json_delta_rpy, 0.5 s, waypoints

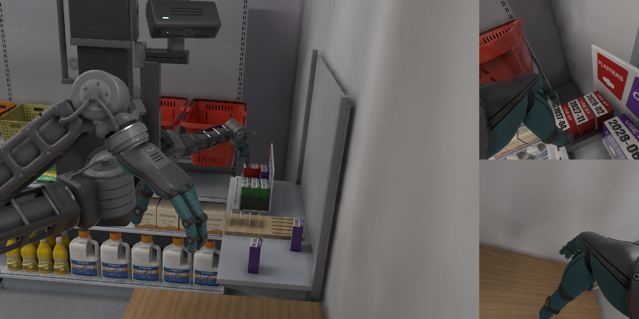R 174 -490 564, 1 0 -100, 87 -49 1, 96, tips 15 -12 123, 21 106 124, 4 106 125, -13 107 122. L 452 837 123, 27 -2 -96, -11 -99 -1, 39, tips 15 -10 125, 15 -84 125, 7 -43 73, -10 -41 65. Base. Camera 211 -1143 953, 9 92 -38, 99 -7 7

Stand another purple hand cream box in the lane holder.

{"right": {"position": {"x": -0.2, "y": -0.5, "z": 0.3}}, "left": {"position": {"x": 9.4, "y": -181.1, "z": 25.2}, "rotation": {"roll": -0.5, "pitch": 0.0, "yaw": -1.2}, "thumb": {"thumb_x": -0.1, "thumb_y": -0.1, "thumb_z": 0.0}, "index": {"index_x": 0.1, "index_y": 0.0, "index_z": 0.0}, "middle": {"middle_x": 0.0, "middle_y": -0.5, "middle_z": 1.1}, "ring": {"ring_x": -0.1, "ring_y": 0.0, "ring_z": 0.2}}}
